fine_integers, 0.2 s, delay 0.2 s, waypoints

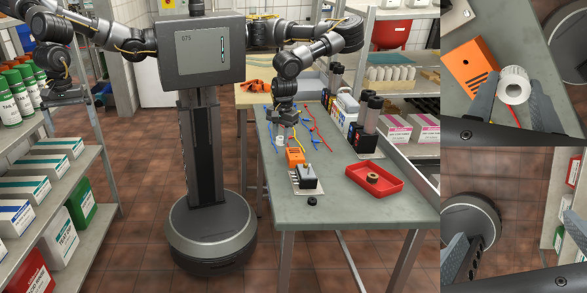R 375 -481 260, 0 0 -100, 0 -100 0, 110. L 401 224 97, 0 0 -100, -83 -56 0, 34. Base. Camera 1327 -232 660, -84 20 -50, 25 97 -4
37521,-48139,25960,31412,-5,-1,11000,40070,22426,9661,27767,-14675,-1,3427,0,0,0

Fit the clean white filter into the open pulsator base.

37630,-48166,25891,31416,-7,0,11000,41966,22792,9751,28411,-13388,-4,3022,-1,0,-13
